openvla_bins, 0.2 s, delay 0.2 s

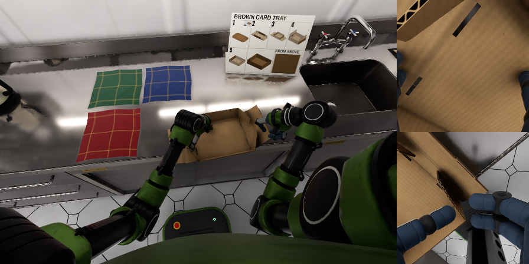R 285 3 748, -4 39 92, 87 47 -16, 14, tips 0 -16 130, 12 15 132, -12 15 131. L 12 26 850, 0 48 88, 69 -64 35, 126, tips 0 75 146, 12 -73 147, -12 -73 147. Base. Camera 773, 0 -48 -87

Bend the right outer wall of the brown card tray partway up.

114 120 130 129 128 126 26 128 128 128 128 128 128 128 128 128 121 125 130 129 128 129 234 128 128 128 128 128 128 128 127 128 128 128 128
